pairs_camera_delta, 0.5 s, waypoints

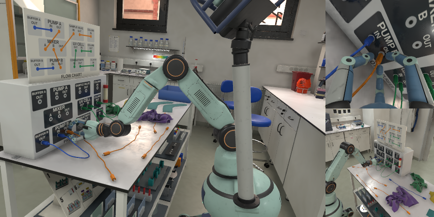R -422 110 995, -95 10 30, 16 -67 72, 32, tips 0 -24 146, 21 12 146, -21 12 147. Base. Camera 455, 8 -96 -25

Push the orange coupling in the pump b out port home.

position x=-2 y=+1 z=-1 rotation rx=+4.9 ry=+0.1 rz=-0.8 grip=-16 thumb thumb_x=+0 thumb_y=+9 thumb_z=+0 index index_x=-7 index_y=-4 index_z=+0 middle middle_x=+8 middle_y=-4 middle_z=+0 | base forward=+0 left=+0 turn_left=+0.0
